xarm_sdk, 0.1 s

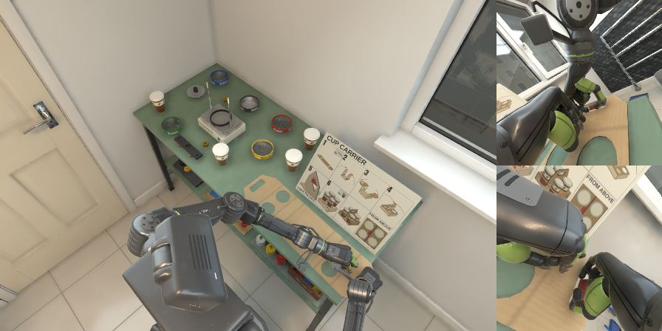R 525 -276 -4, 0 0 -100, 100 -3 0, 11, tips 17 28 106, 18 63 107, 6 44 64, -10 41 58, -21 41 52. L 524 -223 23, 22 -54 -81, -31 75 -59, 0, tips 21 -44 80, 17 -47 124, 7 -44 75, -10 -40 66, -22 -38 60. Base. Camera -12 -273 1266, 40 43 -81, 71 -70 -3
right.set_servo_cartesian([524.7, -276.3, -4.3, 179.9, 0.1, 88.6])
right.set_gripper_position(100)
right.move_thumb(17.4, 27.6, 106.3)
right.move_index(17.9, 63.5, 107.2)
right.move_middle(6.2, 44.4, 64.0)
right.move_ring(-10.3, 41.3, 57.8)
right.move_little(-21.5, 41.0, 52.3)
left.set_servo_cartesian([523.8, -222.8, 22.9, -144.1, -0.2, -157.2])
left.set_gripper_position(0)
left.move_thumb(20.9, -44.2, 80.5)
left.move_index(17.4, -46.6, 124.1)
left.move_middle(6.6, -44.0, 74.6)
left.move_ring(-9.8, -39.6, 66.4)
left.move_little(-21.8, -38.4, 59.6)
base.move(0.0, 0.0, 0.0)

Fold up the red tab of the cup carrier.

right.set_servo_cartesian([524.2, -277.4, -2.8, 179.9, 0.1, 88.6])
right.set_gripper_position(80)
right.move_thumb(17.4, 28.6, 106.3)
right.move_index(17.9, 62.5, 107.2)
right.move_middle(6.2, 43.9, 64.6)
right.move_ring(-10.3, 42.3, 57.8)
right.move_little(-20.9, 40.5, 52.4)
left.set_servo_cartesian([523.7, -223.0, 22.9, -144.0, -0.2, -157.2])
left.move_thumb(20.9, -44.5, 80.5)
left.move_index(16.8, -47.6, 124.8)
left.move_middle(6.6, -44.0, 74.5)
left.move_ring(-9.8, -39.9, 66.6)
left.move_little(-21.7, -38.5, 59.8)
base.move(0.0, 0.1, 0.0)
